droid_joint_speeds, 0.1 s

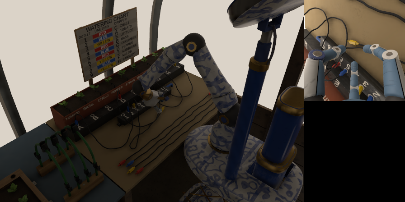R joints 1 34 29 112 -56 67 -23, 474 11 84, 7 -59 -81, 11 81 -58, 45, tips 0 -30 146, 26 15 147, -26 15 147. Torso joints 489. Base. Camera -322 887 1037, 55 -57 -62, -73 -68 -1

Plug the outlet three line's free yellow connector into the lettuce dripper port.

[0.07, 0.17, -0.04, 0.02, -0.25, -0.07, -0.30, 0.68, 0.000, 0.000, 0.000, 0.000, 0.000, 0.000, 0.000, 0.000, 0.000, 0.001, 0.000, 0.000, 0.00]
